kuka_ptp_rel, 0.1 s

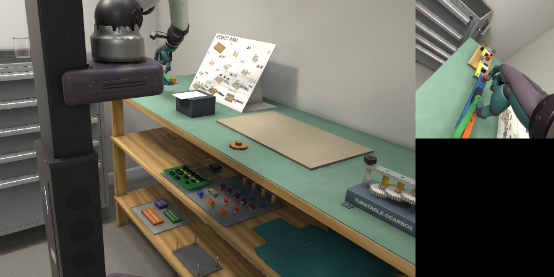R joints -34 66 20 63 29 27 -73, 477 547 970, 0 8 -100, 3 100 8, 39, tips 15 10 115, 15 84 116, 6 44 74, -10 40 66, -22 39 59. Torso joints 816. Base. Camera -328 -950 1301, 54 76 -36, 82 -57 4

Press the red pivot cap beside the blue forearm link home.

PTP_REL {A1 0.60, A2 0.23, A3 1.07, A4 0.13, A5 0.16, A6 -0.57, A7 -1.23}
GRIP(38.8)
